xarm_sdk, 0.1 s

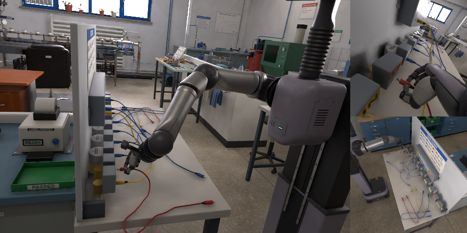R 610 -68 912, 47 -5 -88, -8 -100 1, 1, tips 14 28 90, 15 47 92, 5 37 53, -8 36 47. Base. Camera 677 632 1352, -28 -90 -32, -96 26 10
arm.set_servo_cartesian([610.0, -67.7, 912.3, 179.6, -28.0, -4.7])
arm.set_gripper_position(15)
arm.move_thumb(14.3, 28.2, 89.9)
arm.move_index(15.4, 47.1, 91.7)
arm.move_middle(5.3, 37.5, 53.0)
arm.move_ring(-8.2, 35.9, 47.0)
base.move(0.0, 0.0, 0.0)

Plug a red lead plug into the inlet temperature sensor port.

arm.set_servo_cartesian([621.3, -68.6, 912.3, 180.0, -27.8, -4.6])
arm.set_gripper_position(2)
arm.move_thumb(16.5, 43.7, 81.4)
arm.move_index(18.4, 32.3, 81.9)
arm.move_middle(5.3, 37.0, 53.7)
arm.move_ring(-8.2, 35.5, 47.3)
base.move(-0.2, 0.3, 0.0)
